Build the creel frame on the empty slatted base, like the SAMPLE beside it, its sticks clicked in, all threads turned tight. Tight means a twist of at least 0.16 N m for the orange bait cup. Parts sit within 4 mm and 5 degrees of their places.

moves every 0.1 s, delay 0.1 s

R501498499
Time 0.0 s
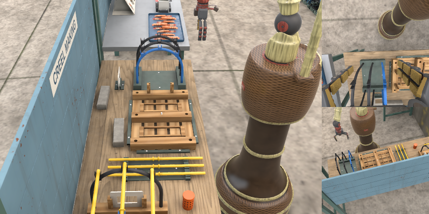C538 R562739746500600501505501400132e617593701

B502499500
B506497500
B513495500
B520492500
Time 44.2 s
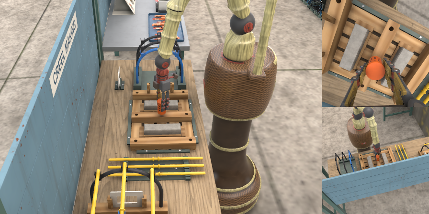C538 R504796645499600500551501414049e538628657

R501502502
R500502501
R501503501
R501503501
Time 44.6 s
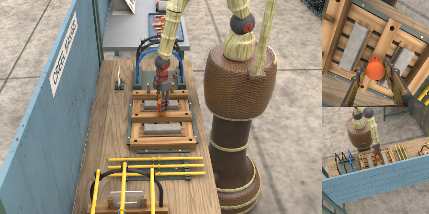C538 R504798645499600500551501414049e537629657

hold
hold
hold
R501499501
R501501501
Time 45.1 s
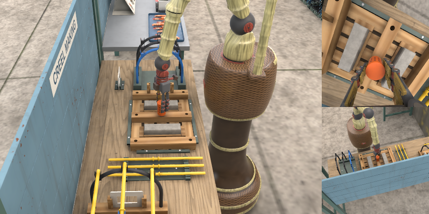C538 R504799645499600500551501414049e536630657

R501503501499508500500
R501502501499521500505
R501501501500534500500
R501500501500542500500
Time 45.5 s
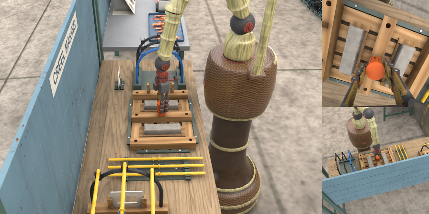C538 R504799645499600500535500406049e536631657

R501500501500545500500
R501499501500546500500
R501499501500546501500
R501499501500546501500
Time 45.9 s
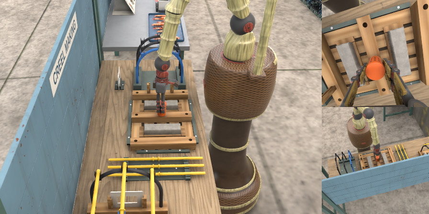C538 R504799645499600500474500404049e536631657

R501499501500546501500
R501499501499546500500
R501499501499546501500
R501499501500545501500
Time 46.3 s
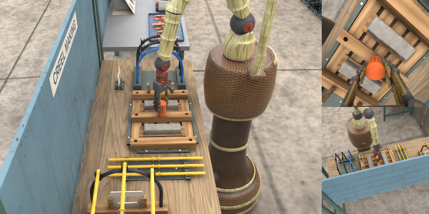C538 R504799645499600500421500439049e536631657

R501500501500545501500
R501500501500546501500
R501499501500546501500
R501499501500546501500
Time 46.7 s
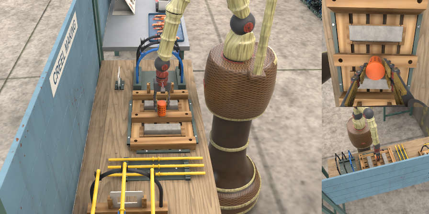C538 R504799645499600500400499498049e536631657

R501499501500545501500
R501499501500545501500
R501499501500544501500
R501499501500541501500
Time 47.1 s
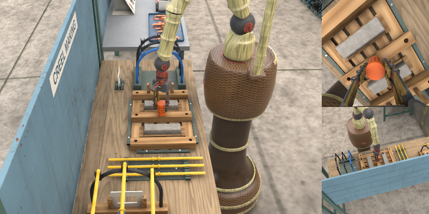C538 R504799645500600500418500557049e537632657

R501499501500532501500
R501499501500517501500
hold
hold
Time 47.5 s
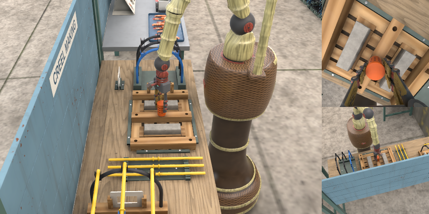C538 R504799645500600500444500583049e537632657

R501499501501501501511
R501499501501502501500
hold
R501499501500498501500
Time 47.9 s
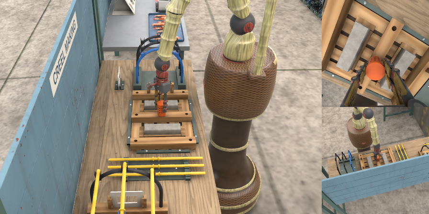C538 R504799645499600500445500584049e537632657

R501499501500484501500
R501498501500469500500
R500498501501455500500
R500498501500447500500
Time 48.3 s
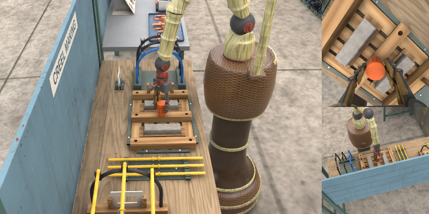C538 R504800645499600500424499565060e537632657

R501499501500443500500
R501499501500442500500
R501498501500442500500
R501498501500443500500
